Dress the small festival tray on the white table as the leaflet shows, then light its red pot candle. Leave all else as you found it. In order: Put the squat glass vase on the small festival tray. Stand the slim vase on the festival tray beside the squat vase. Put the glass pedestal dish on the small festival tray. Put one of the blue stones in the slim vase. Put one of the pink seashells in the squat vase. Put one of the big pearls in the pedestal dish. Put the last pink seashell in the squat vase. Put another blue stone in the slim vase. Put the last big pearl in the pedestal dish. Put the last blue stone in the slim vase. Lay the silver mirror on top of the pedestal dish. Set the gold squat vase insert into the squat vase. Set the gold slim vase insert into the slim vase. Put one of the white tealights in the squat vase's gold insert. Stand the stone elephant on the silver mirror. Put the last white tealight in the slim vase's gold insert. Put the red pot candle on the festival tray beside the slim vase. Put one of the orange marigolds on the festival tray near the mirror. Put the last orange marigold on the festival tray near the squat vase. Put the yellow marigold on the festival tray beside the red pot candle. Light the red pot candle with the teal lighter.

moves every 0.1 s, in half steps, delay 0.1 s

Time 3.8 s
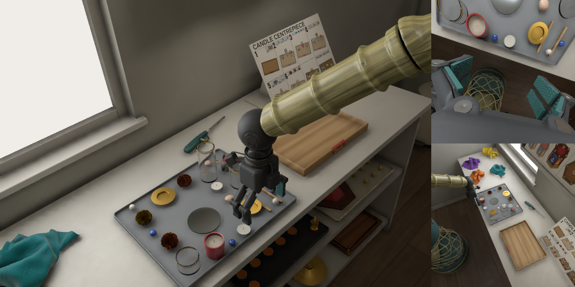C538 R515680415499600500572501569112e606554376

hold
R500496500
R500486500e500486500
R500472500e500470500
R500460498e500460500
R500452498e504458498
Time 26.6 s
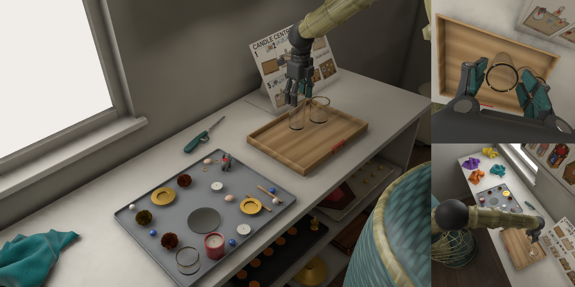C538 R561685552500600500575500566069e614557469

R474480459500492498500e491476480
R459496434498488498500
R446500416496486496500
R440502406496484496500
R440504404496482496500
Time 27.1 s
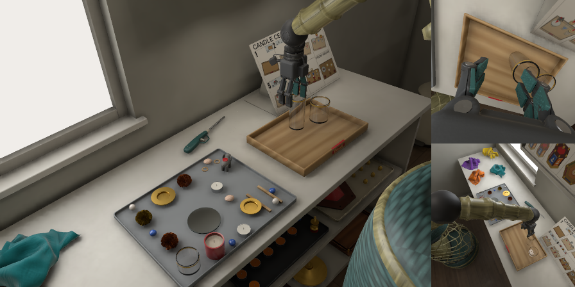C538 R550681536502600498569500573069e608549462

R442506406496484496500
R442506406496484498503e465480473
R440506404498484498500e465484473
R442506406498484496500
R442508406496484496500
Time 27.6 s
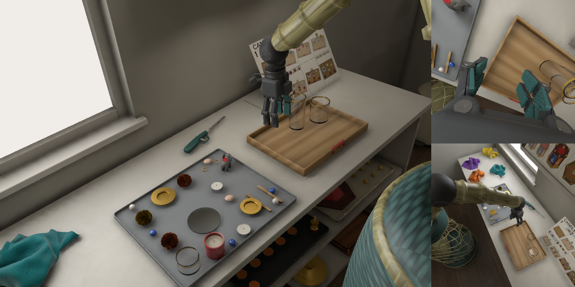C538 R532683508506600497555499584072e596543453

R440508406496482496500
R442510406496482496500
R442510406496484496500
R442508408498484496500
R442510408498484496500e451496472
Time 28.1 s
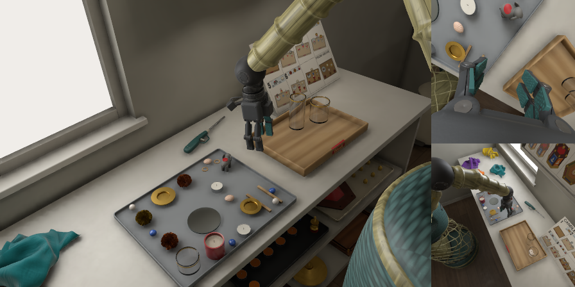C538 R516686482511599496540499591072e581540444

R442510406498484496500
R442510408496484496500
R440510406498484498500
R440512408498484498500
R442512408498484496500
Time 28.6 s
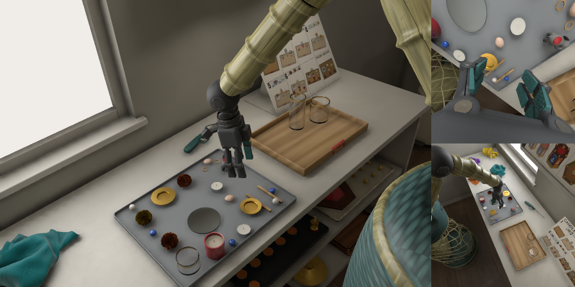C538 R501689459515599497527499596072e565541434

R442512408498484496500
R442514408498484496500
R442514408498484496500e447516466
R442514408498484496500
R442516410498484496500
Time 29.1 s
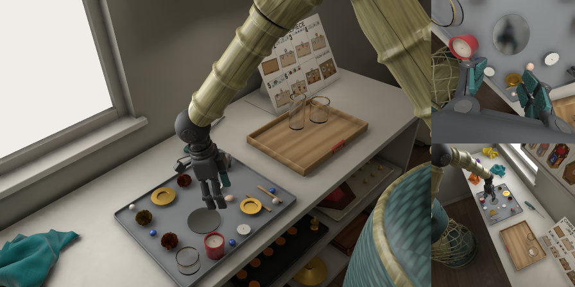C538 R485692434520598498512500599072e549544422

R442518408500484496500
R444520408500484496500
R446522416500484498500e449530468
R453524426498486498500e460538502
R468524449498490498500e475540527
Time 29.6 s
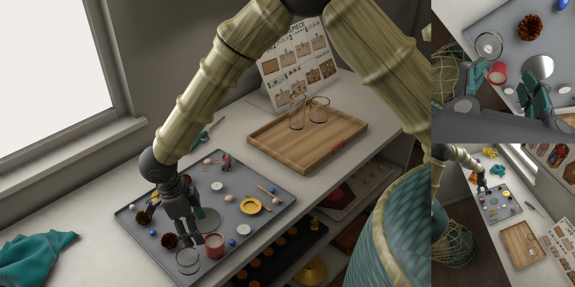C538 R468698407524597502495500600072e534552413

R481520471e485532533
R493512486e495518524
hold
hold
hold
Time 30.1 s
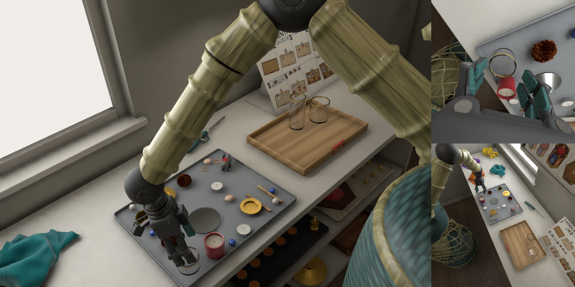C538 R466701403524597502494500600072e532557417

R500514496
R500528494
R500540494e483530517
R500544498e485538533
R500536500e489530524
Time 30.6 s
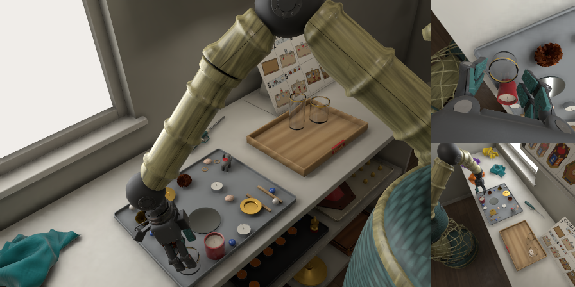C538 R466708402524597502494500600072e528563420

R500522500
R500514498
R500514498
hold
hold
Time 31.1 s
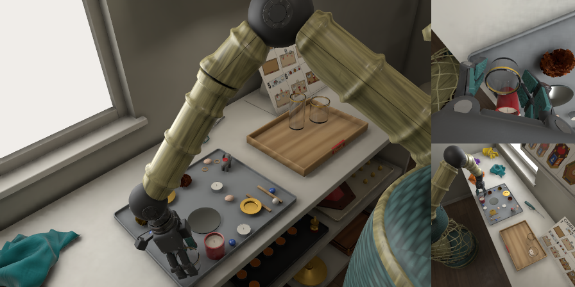C538 R466714402524597501494500600072e526566421

R500498500500498500485
hold
R500500500500500500500
hold
hold
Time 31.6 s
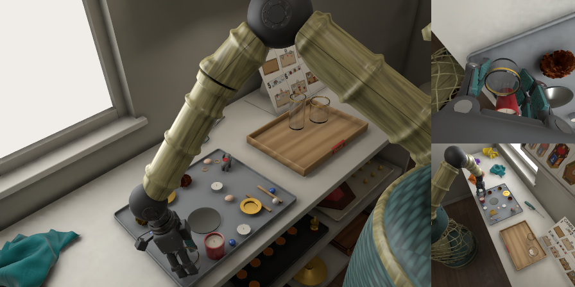C538 R466714402524597502493500600061e526566421

R500502500500500500494
hold
hold
R500484500
R500464500
R502440500
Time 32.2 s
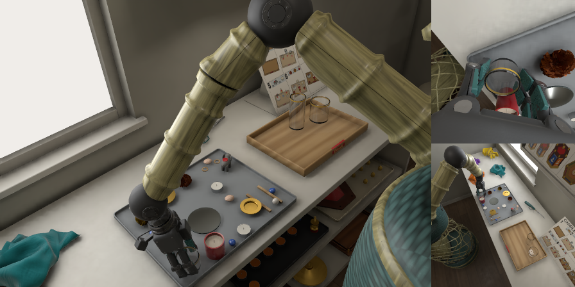C538 R465710403524597502493500600060e528563421

R502428502
R507440512500502500500
R517462525500506500500e533478519
R534478553500512500500e542484536
R547486578500518500500
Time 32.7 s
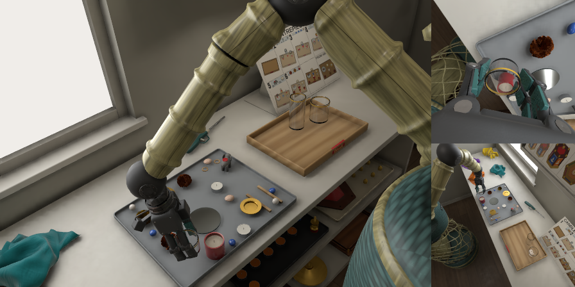C538 R470697409524597501498500600060e538555425

R554490590500520500500
R556494590500520498500
R556496590500520498500
R558498592500518498500e554494550
R558498594502518500500e556496550
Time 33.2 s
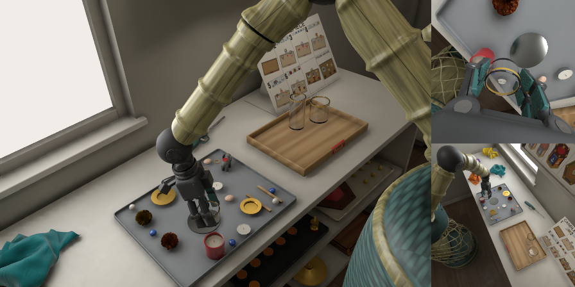C538 R484696431524597496515501599060e554552438

R556500594502520500500
R556500590502520500500
R556500590500520500500
R556500592500520500500
R556502594502520498500e552508540
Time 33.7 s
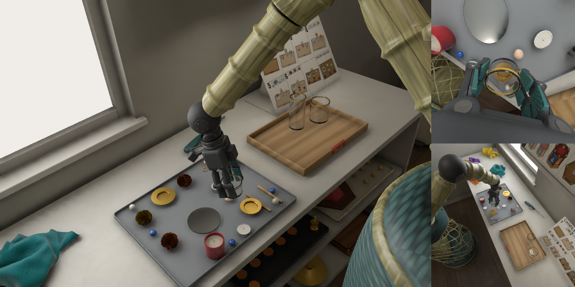C538 R500696457522597491534501594060e569552450

R556504592502520498500
R554504590500520500500
R556506590500520500500
R556508592502518500500
R556508592502518500500e545518534
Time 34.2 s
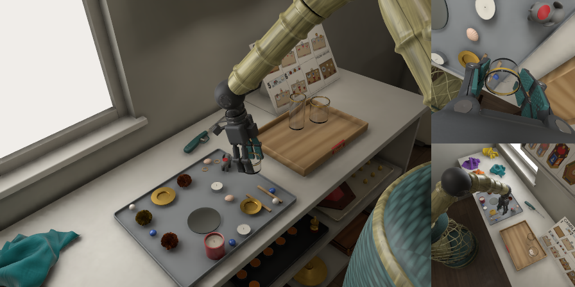C538 R517698485520597487552501585060e583555461

R556508590502520498500e546522536
R556510592502520498500
R554514592500520500500
R554516590500520500500
R554520588502518500500
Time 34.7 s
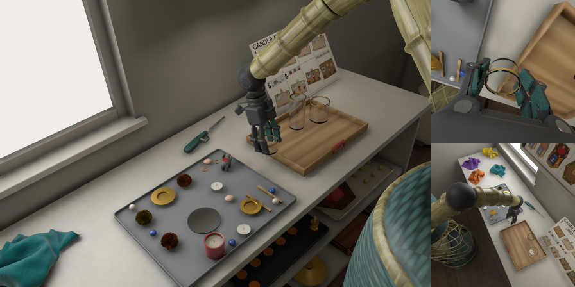C538 R533701510517597483568501573060e595563471

R550526582502516500500e527536533
R543530570502516500500e523538531
R528530547502510500500e511532524
R513524523502504500500
R502512506502502500500
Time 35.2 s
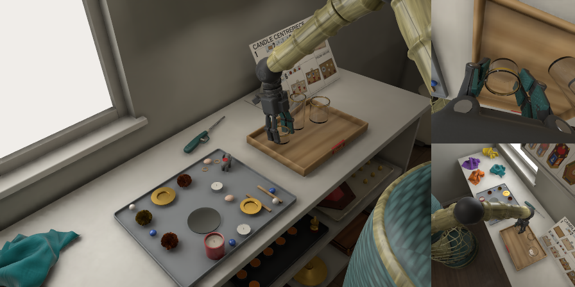C538 R543709526515597481576501565060e600571478

R500502498
hold
hold
R500510500
R498520502
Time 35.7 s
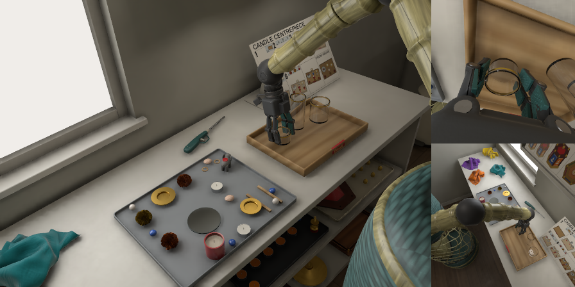C538 R543710527515597482576500565060e599572478

R498520502
R498512500500500500514
R500504498500500500512
R500500498
hold
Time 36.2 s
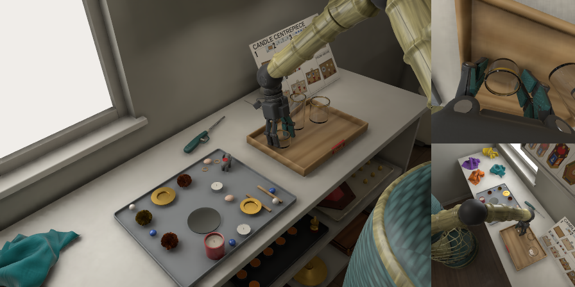C538 R543714527515597482576500565073e598574479

hold
hold
hold
R500484500
R500466500
R500446498
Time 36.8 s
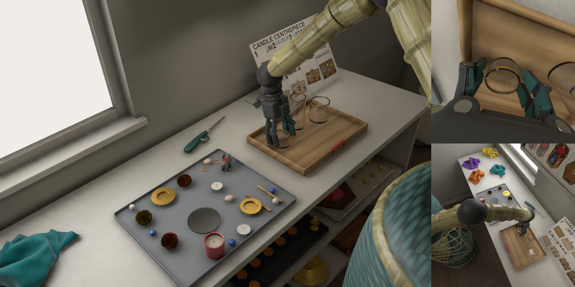C538 R543710527515597482576500565073e599572478

R498438496
R485452487
R473472473500500500500e493480486
R452486454502500502500e479480483
R433488439504500502500e463478476
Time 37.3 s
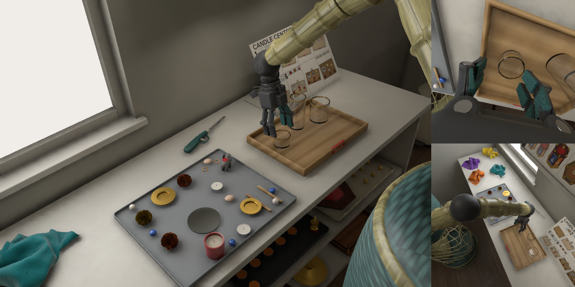C538 R537700521514597483576500565072e598565473

R425488427504500502500
R423488427504500504500
R423492427504498504500
R425494427502498504469
R423494427502500504500e455486470
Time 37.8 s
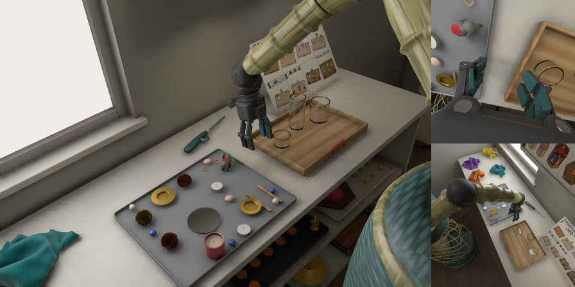C538 R513697500512598487576500566061e584558464

R423492427504500504500e453488470
R423494427504500504500
R423496429502500504500
R423498427502500506500
R425498429504500506500
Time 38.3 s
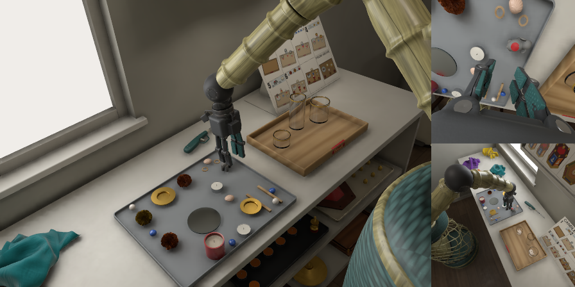C538 R494696482509599490576500565041e569555454

R425498427504500504500
R423498427504500504500e446500460
R421502427
R425502429502500504500
R425504429504498506500
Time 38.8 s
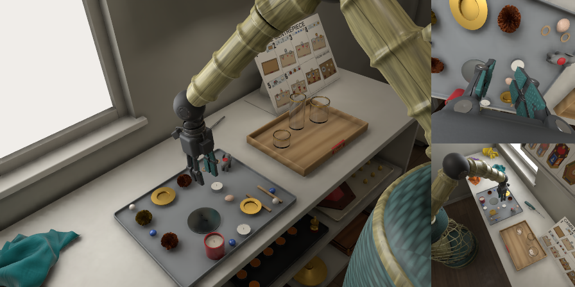C538 R473696462506600494576500565041e553555442

R423506427504498506500
R423508427504500504500
R425512429504500504500e444516454
R425516429504500504500
R427520431502500504500
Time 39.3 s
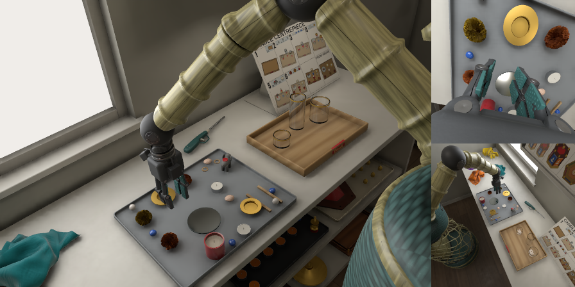C538 R451699442502600498575499566041e536559427

R433528437502500504500
R444536448502500504500
R465536467
R485528485e486522505
R496514496502500502500e499512514
